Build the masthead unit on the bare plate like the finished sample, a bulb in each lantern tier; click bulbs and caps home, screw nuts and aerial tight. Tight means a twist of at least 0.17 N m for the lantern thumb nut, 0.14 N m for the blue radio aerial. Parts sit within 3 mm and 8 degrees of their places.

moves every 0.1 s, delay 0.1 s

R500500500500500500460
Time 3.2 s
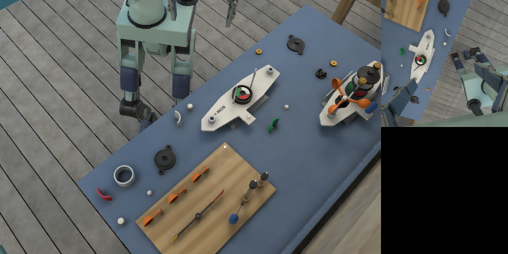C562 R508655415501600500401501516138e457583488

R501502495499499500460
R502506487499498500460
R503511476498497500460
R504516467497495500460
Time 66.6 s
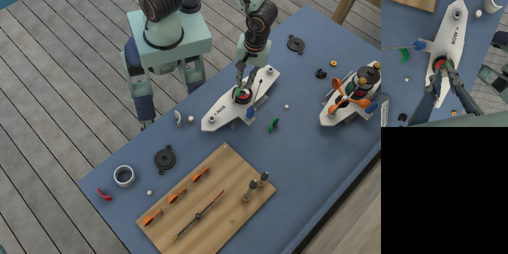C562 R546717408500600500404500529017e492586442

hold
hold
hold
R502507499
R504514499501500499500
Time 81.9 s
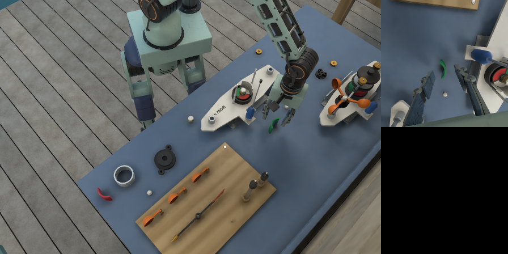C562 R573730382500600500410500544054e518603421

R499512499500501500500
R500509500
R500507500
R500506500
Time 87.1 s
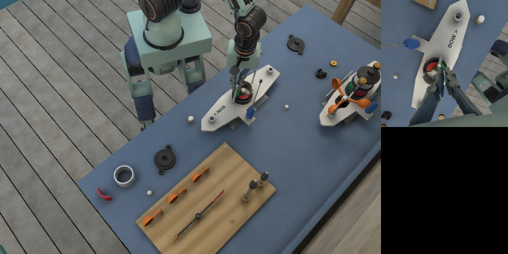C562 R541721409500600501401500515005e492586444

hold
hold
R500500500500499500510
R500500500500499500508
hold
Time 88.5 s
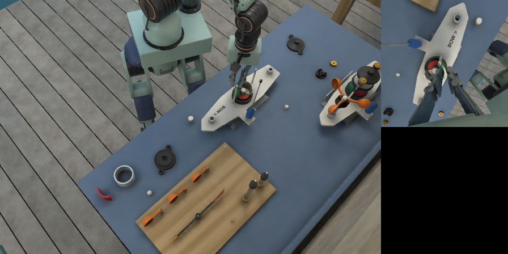C562 R541714409501600501401500514014e488585447

R493455497500493501500
R488451495500492501500
R479453491500491500500
R469460487500491500500
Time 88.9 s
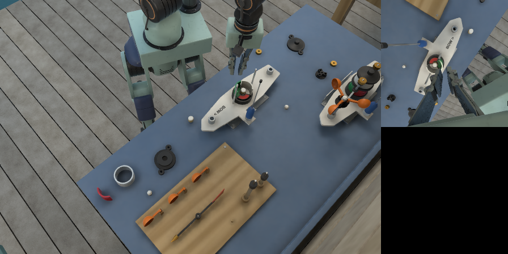C562 R537694407501600500400501502014e478583457

R460477482501492501500
R454493478501492501500
R452504476500491501500
R452509474500491501540
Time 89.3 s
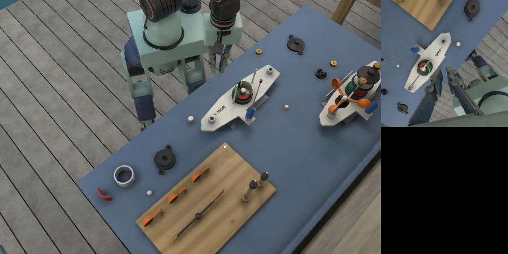C562 R518686399501600501401501489014e470583466

R455511471500492501500
R457512468500492501500
R457513466500491501500
R459512465499491501500
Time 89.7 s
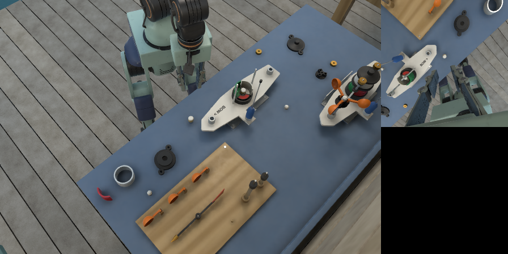C562 R496691384501600501403502475049e472583460

R460512463499492501500
R461512462499492501500
R461512461499491501500
R462511461499492500500
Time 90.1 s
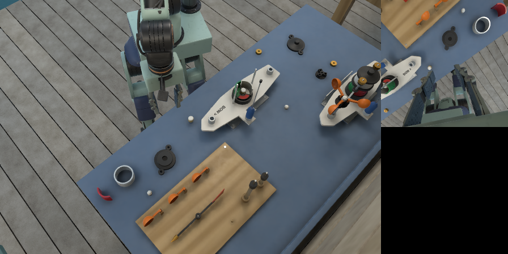C562 R478696368501600501407501462054e477584446

R463511461499492500500
R464511460499492501500
R464512459499492501500
R464513460499491501500
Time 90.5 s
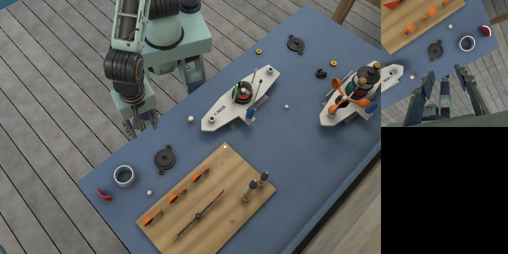C562 R461701351501600501413501451054e480589426

R464515461499491500500
R464517460499492500500
R466519460499492501500
R468522462499492501500
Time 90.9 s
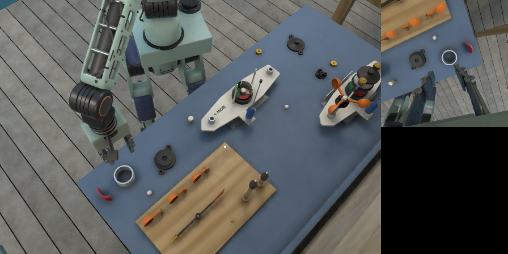C562 R445708334501600501420501440054e476599407

R468527464499492500500
R471532467499492500500
R478535474498492500500
R486534482498493500500
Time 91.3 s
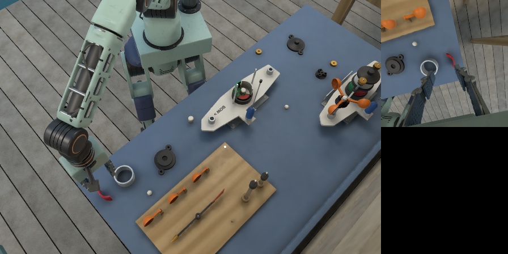C562 R433720322501600502427502431054e469609394

R493527490499495501500
R498520495499497501500
R499511499
hold
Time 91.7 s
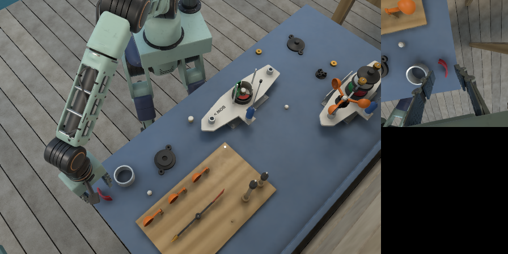C562 R430731318500600501432501427054e465618387

hold
hold
R499504498500500500465
R497509497499499500500
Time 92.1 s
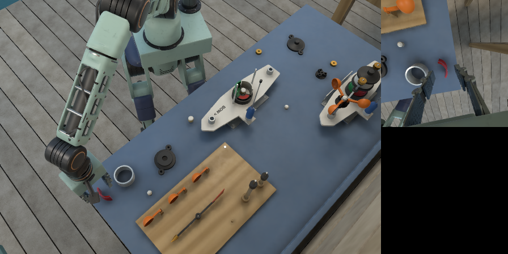C562 R430732318500600500432500427053e465618387

R498511498
R500509500
R500507500
R500506500
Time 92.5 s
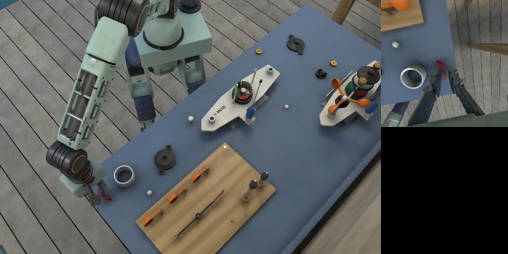C562 R429735318500600500433500426019e464620386

R500504500
R500502500
R500501500
R500501500500500500481
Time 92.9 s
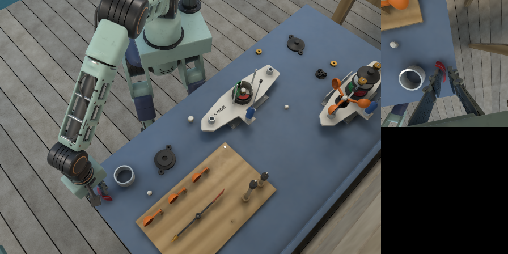C562 R429737318500600499433500426019e464620385

hold
hold
hold
hold
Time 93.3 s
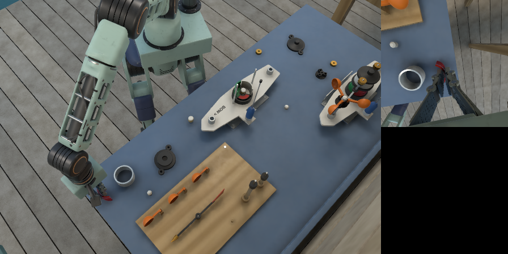C562 R429737318500600499433500426006e464621385

hold
hold
hold
R501491500500499500500
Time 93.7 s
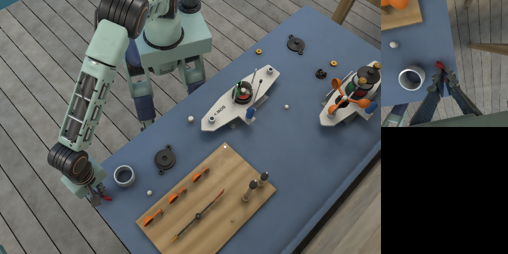C562 R429737318500600499433500426005e464621385

R503481501500498500500
R507470505500497500500
R512465508500495500500
R520462512501494500500
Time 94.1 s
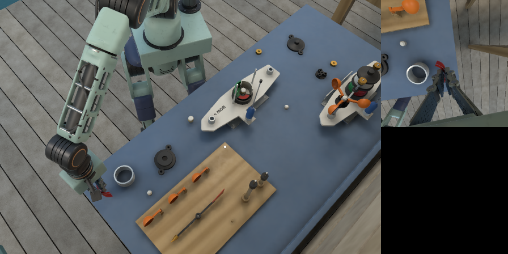C562 R432727319500600499435499424005e465616389

R527462515501494500500
R533464518501494500500
R536468521501494500500
R538472522501494500500
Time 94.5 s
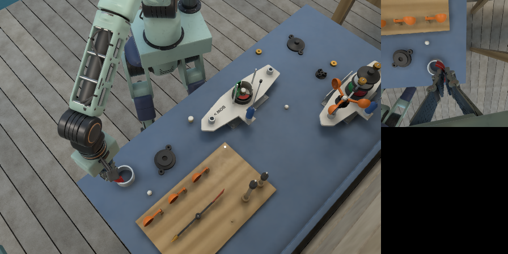C562 R446709327500600499444499417005e473601403

R540475523501494500500e517480530
R540478523501494499500e515483529
R541479523501493499500
R542480524501493500500
